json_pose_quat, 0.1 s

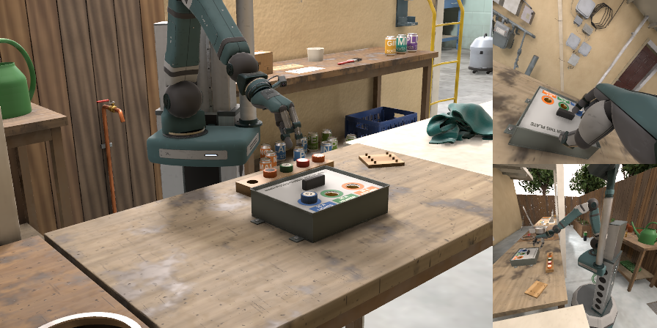R 449 387 139, 17 35 -92, 81 48 33, 27, tips 15 17 124, 16 76 126, 7 43 74. Base. Camera 1771 571 511, -93 -21 -30, -21 98 -3
{"arm": {"position": [0.449, 0.387, 0.139], "rotation": [0.011, -0.470, -0.860, -0.198], "gripper": 0.027, "thumb": [0.015, 0.017, 0.124], "index": [0.016, 0.076, 0.126], "middle": [0.007, 0.043, 0.074]}, "base": [0.000, 0.000, 0.000]}

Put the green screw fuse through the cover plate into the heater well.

{"arm": {"position": [0.396, 0.374, 0.138], "rotation": [-0.004, -0.415, -0.903, -0.114], "gripper": 0.028}}
